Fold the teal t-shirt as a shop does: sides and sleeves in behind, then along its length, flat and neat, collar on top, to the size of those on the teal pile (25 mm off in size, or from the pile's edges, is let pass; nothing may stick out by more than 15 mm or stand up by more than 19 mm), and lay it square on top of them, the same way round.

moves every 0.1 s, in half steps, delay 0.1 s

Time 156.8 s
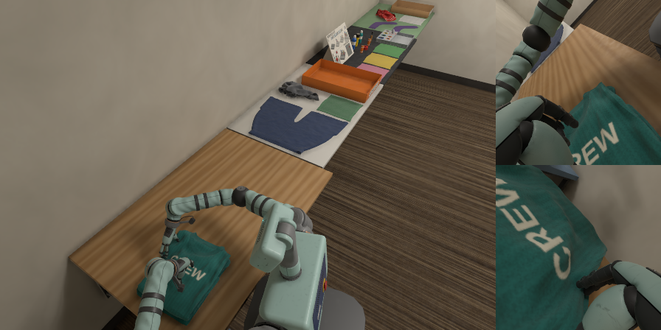C542 R415809449500600500453500412079t513493604i518585606m503585606e495764486 L442779402500600500457500410048t513502604i512419605m505463562e435740309

hold
Rm500500499
Rt500501500i499501499
hold
Ri500501499
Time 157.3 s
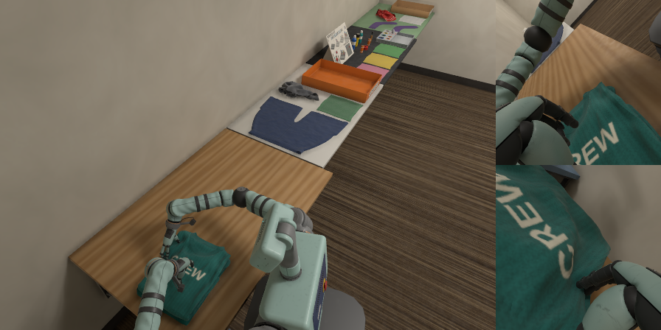C542 R415810449500600500453500412078t512494604i517583606m503585605e495765486 L442779402500600500457500410048t513502604i512419605m505463562e435740309

Rt501500500i500502498
Ri500503497
Ri500504497
R503492500i500504497m501500501
R503488500i500502499
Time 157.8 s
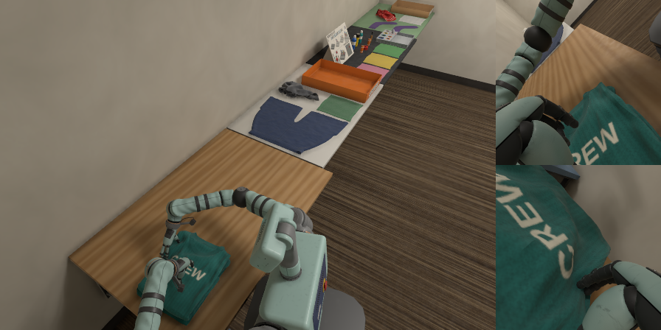C542 R415810449500600500453500412079t512494604i517585604m503585605e495764486 L442779402500600500457500410048t513502604i512419605m505463562e435740309

R502482499t501500500i500500501
R502476499i500498502m500499500
R502472499
R503472500m499500500e496482501
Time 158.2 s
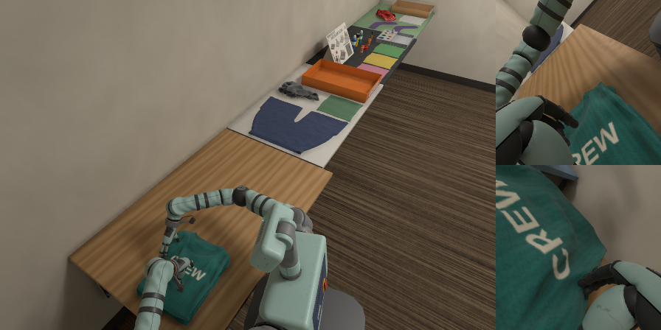C542 R415806449500600500453500412079t513494604i517586605m504585605e495762487 L442779402500600500457500410048t513502604i512419605m505463562e435740309

R504470502
R504470505
R506476511t499500500
R505480516
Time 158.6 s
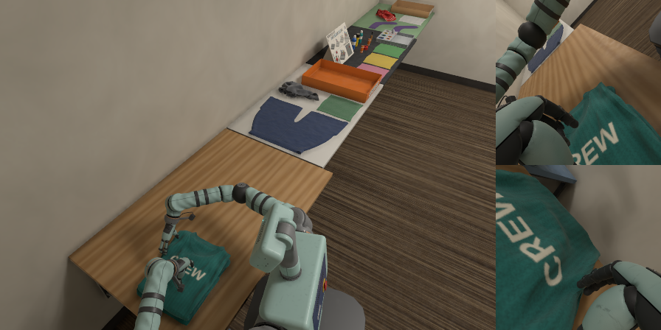C542 R415800450500600500453500412079t513494604i517585605m503585605e495759488 L442779402500600500457500410048t513502604i512419605m505463562e435740309

R506486521
R507496522
R509508518
R508514514
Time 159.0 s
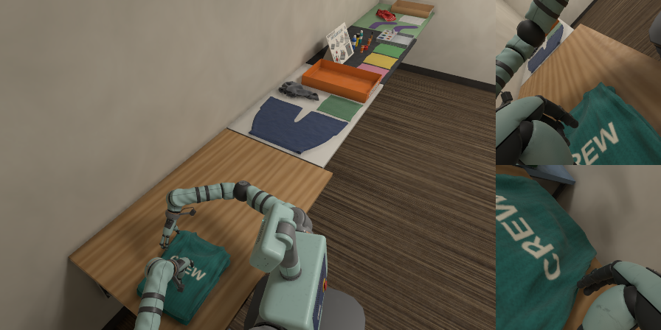C542 R416799455500600500453500412079t512494604i517585605m503585605e497759490 L442779402500600500457500410048t513502604i512419605m505463562e435740309

R509518508
R508522504
R507522499
R507522499
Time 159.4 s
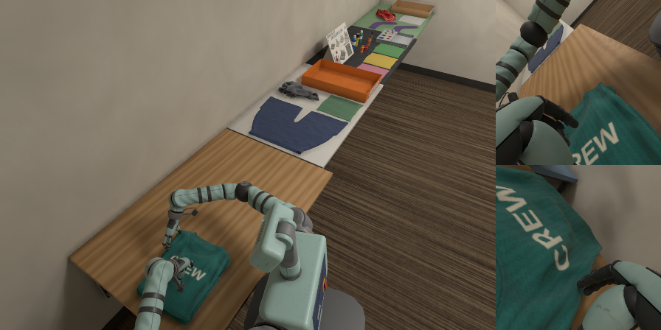C542 R418804457500600500453500412079t512494604i517585605m503585605e498761490 L442779402500600500457500410048t513502604i512419605m505463562e435740309

R509520498
R508516497
R506512498
R503506498
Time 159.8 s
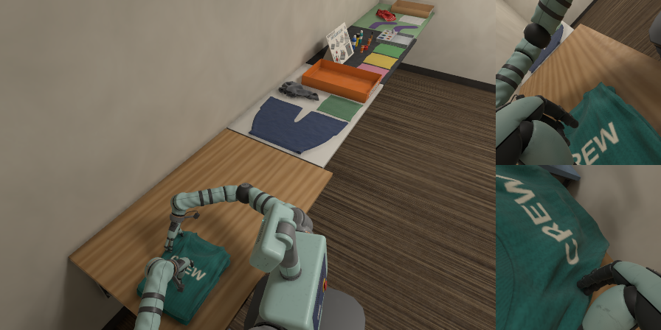C542 R419809457500600500453500412079t512494604i517585605m503585605e499764491 L442779402500600500457500410048t513502604i512419605m505463562e435740309

R503502498t501500500
L502498499
hold
Ri501500500
Rm501500499
